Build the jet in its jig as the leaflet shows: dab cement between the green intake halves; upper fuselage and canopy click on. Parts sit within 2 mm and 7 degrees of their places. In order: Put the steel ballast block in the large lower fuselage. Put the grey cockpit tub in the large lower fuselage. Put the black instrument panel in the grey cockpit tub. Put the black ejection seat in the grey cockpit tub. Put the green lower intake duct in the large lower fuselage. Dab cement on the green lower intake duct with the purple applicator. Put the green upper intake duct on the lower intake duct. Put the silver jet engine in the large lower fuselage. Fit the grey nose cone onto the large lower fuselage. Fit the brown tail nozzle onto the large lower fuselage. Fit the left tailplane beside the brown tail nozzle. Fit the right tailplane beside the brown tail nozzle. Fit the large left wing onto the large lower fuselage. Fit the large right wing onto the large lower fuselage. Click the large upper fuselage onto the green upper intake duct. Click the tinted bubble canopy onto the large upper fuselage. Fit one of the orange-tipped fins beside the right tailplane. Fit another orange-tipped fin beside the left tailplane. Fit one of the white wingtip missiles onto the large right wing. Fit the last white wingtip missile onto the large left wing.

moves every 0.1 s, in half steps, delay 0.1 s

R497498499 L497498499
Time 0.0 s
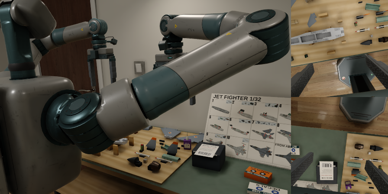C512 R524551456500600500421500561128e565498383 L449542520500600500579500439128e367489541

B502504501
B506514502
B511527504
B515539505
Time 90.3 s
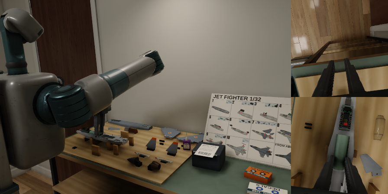C512 R428613556485598510556500583026e504517503 L364611602501600500557500582024e284528576

R500500497
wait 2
R499502498
R499504498501500502500
hold
R500504497
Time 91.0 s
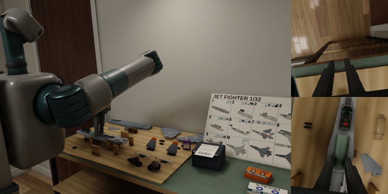C512 R428613556486598510556500583026e503517503 L364610602501600500558500582024e284528576

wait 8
R500500497
R500498497
hold
hold
R500498497500500500511
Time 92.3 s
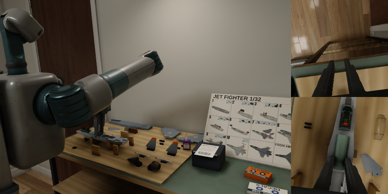C512 R428613556485598510556500583026e504517503 L364611602501600500557500582024e285528576

hold
hold
hold
R500494497
R500484497
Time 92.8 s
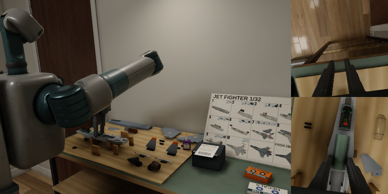C512 R428613556485598510556500583037e504517503 L364611602501600500557500582024e284528576

R502468499
R506452505
R518450515499500498500
R532464529498502497500
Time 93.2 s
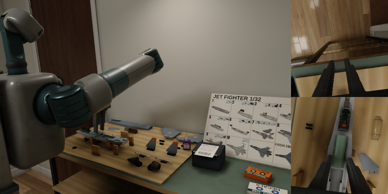C512 R429608557485598510556500583037e504515502 L364611602501600500557500582024e284528576

R549486546497502495500
R565508565495502493500
R578522577494502492500e483532521
R583530584495502489500
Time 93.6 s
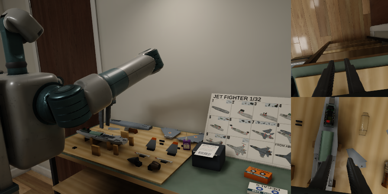C512 R437606566488599507557501582037e504515502 L364611602501600500557500582024e284528576

R587532586495500489500
R587532586495500489500
R590532586495502489500
R588532587495502489500
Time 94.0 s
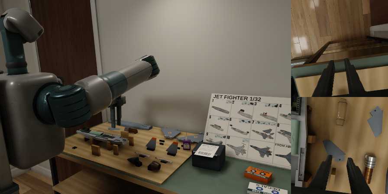C512 R452612581494600503557501582037e500522507 L364611602500600500557500582024e284528576

R581530580496502491500
R569526567497502492500
R550516548500502493500
R529508524501500494500
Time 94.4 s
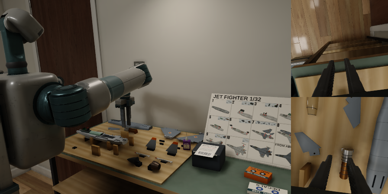C512 R465617594498600499559502581037e491531513 L364611602500600500557500582024e284528576

hold
hold
R502498499
hold
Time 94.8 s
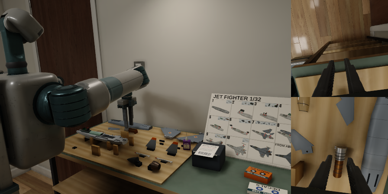C512 R467618596500600500558500581037e488533515 L364611602501600500557500582024e284528576

hold
R498512497500500500506
R498526497
R498534497500498500500
R500528497
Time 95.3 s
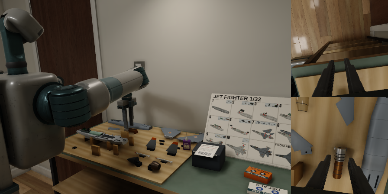C512 R467619596500600500558500581043e488534515 L364611602501600500557500582024e284528576

R500516497
R500506497502500499500
hold
hold
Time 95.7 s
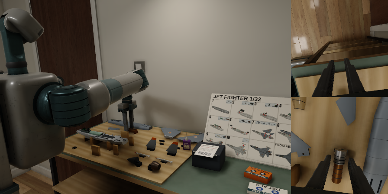C512 R467623597500600500558500582043e487537515 L364611602500600500557500582024e284528576

hold
R500498497500500500495
hold
R500498497500500500495
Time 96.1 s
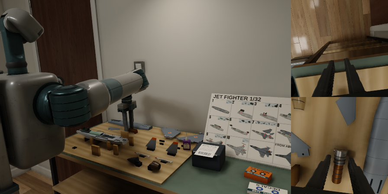C512 R467624597500600500558500582037e487536515 L364611602501600500557500582024e284528576

hold
R499496496500500500495
hold
R499496496500500500495
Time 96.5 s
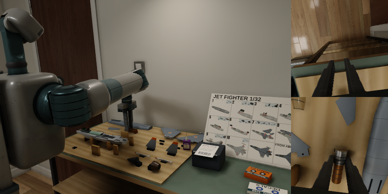C512 R467624597500600500558500582028e487537515 L364611602501600500557500582024e284528576

hold
R500492497500500500495
R500482497
R495468486
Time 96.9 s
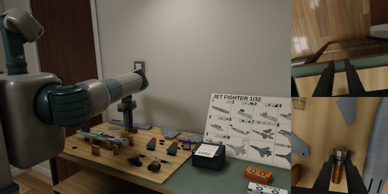C512 R467623597500600500558500582028e487536515 L364611602501600500557500582024e284528576

R485456469
R471448445
R457444421e548436467
R446444401e549428461
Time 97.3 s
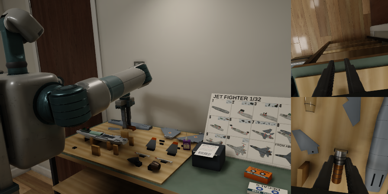C512 R464616591501600500558499582028e491531513 L364611602501600500557500582024e284528576

R440448390e542432463
R437452385498498501500e537434462
R436456384
R436456384
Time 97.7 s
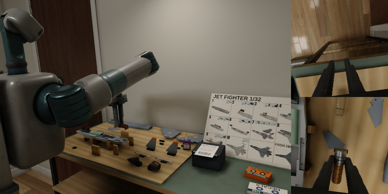C512 R454608574501600501557499582028e499518506 L364611602501600500557500582024e284528576

R437458385
R444468395
R451488410
R463512433
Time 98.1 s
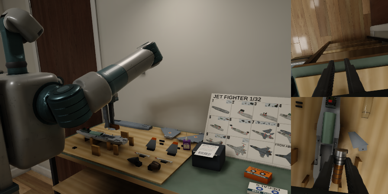C512 R444602556501600501557499582028e503508501 L364611602501600500557500582024e284528576

R477534457
R488538476498498501500
R494526487e497514507
R498512494e496504505
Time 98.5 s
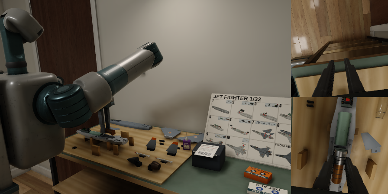C512 R440606549501600500557500582028e503508501 L364611602501600500557500582024e285528576

hold
hold
hold
R500504497501500502500
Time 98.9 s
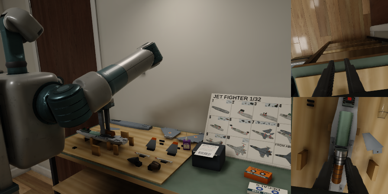C512 R440607548501600500556500583028e503508501 L364611602501600500557500582024e285528576

R500508497
R500510497
R500508497
R500506497
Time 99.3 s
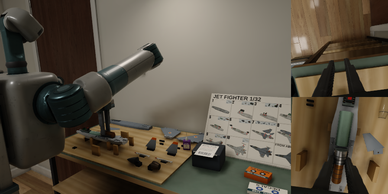C512 R440609548500600500556500583028e503509501 L364611602501600500557500582024e285528576

R500506497
R500506497
hold
R500502497
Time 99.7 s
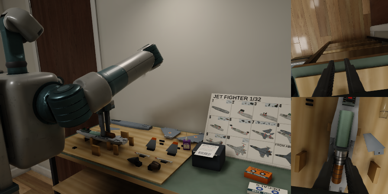C512 R440610548500600500556500583028e503510501 L364611602501600500557500582024e285528576

hold
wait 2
R500504497
R500508497
R500510497
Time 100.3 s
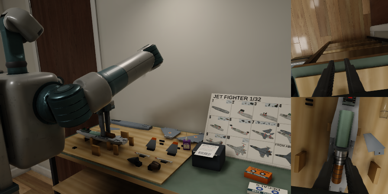C512 R440611548500600500556500583028e503511501 L364611602501600500557500582024e285528576

R500510497
R500510497
R500510497
hold
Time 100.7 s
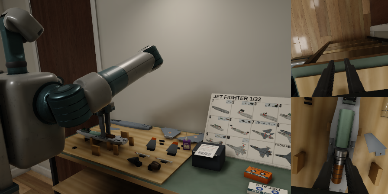C512 R440613548500600500556500583028e503512502 L364611602501600500557500582024e285528576

hold
hold
R499500498500500500511 L500498497500500500523
hold
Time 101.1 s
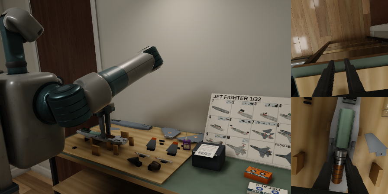C512 R440614548500600500556500583028e503513502 L364611602501600500557500582024e285528576

hold
hold
R500494497 L511496488
R500482497 L531494468
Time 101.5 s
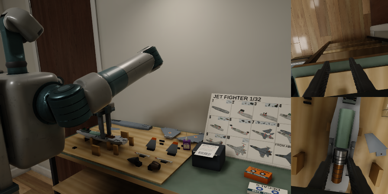C512 R440614548500600500556500583039e503513502 L365611602501600500558500582047e285528576

R504464495 L558490443
R510446490 L581486421
R527446479 L596484406e582470540
R548458464 L601484400e596468543
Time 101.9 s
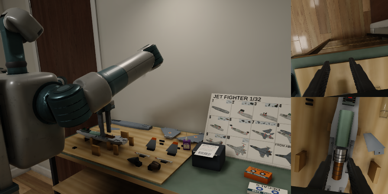C512 R440609548500600500556500583039e504510501 L372610594500600500557500582047e290526579

R571474448 L603484399e605464542
R592488433 L603484399e615468539
R605494424 L604484398e627468535
R611496418 L603486396e635468530
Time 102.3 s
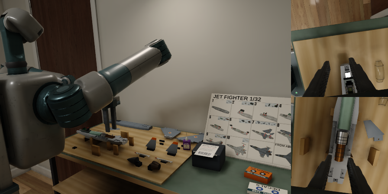C512 R451604541500600500556500583039e513506491 L389607578500600500557500582047e307520586

R612498417 L603490396
R612498417e577502387 L601498397
R612498417e571502382 L603504399
R614498418 L603508399
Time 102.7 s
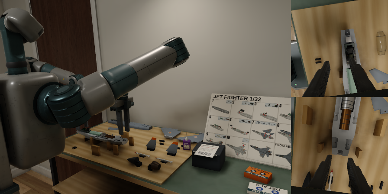C512 R470603528500600500556500583039e528506473 L407606561500600500557500582047e331515590

R614498418 L603510399
R614496418 L602514397e661504483
R611496418 L602514397e659504472
R611498418 L602514397e655504463
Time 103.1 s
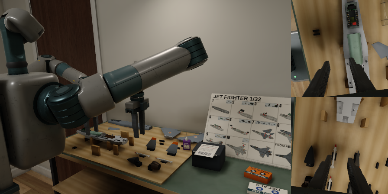C512 R489603514499600500556500583039e539508451 L425608544500600500557500582047e359514590

R611498418 L601514400
R612498419e523524369 L601514400
R612496419e515526372 L601514400
R610496420e509528377 L599514401
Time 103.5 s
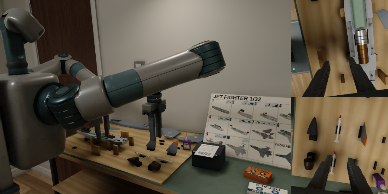C512 R509603500499600500556500583039e545512427 L442610527500600500557500582047e385515583

R609496419e504536383 L599514401
R609498419e498538389 L599514401
R609498419 L599514401
R610498420e491550404 L598514400
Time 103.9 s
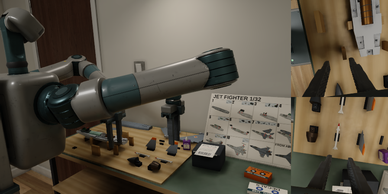C512 R528603487499600500556500583039e546518405 L460613511500600500557500582047e407518570

R602496426 L594512407
R586496435 L580510419
R563496454 L558508443
R533496474 L529504468
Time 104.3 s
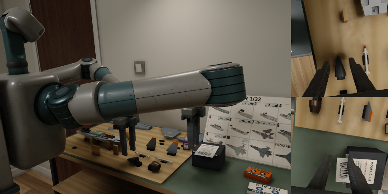C512 R546603474499600500556500583039e544525389 L476616495499600500557500582047e424522556

hold
L500498497
R497498500
hold
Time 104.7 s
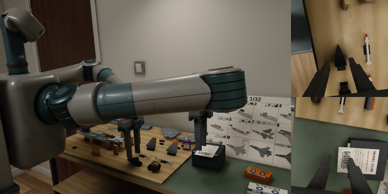C512 R550603471499600500556500583039e544527387 L480616491500600500557500582047e427523552

hold
hold
R496496501 L496498501
R494496502
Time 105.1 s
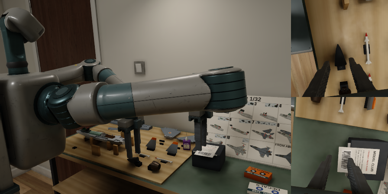C512 R550603471500600500556500583039e544527386 L480616491500600500558500582047e427523552

hold
L496498501
hold
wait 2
R497498500500500500491 L498512501
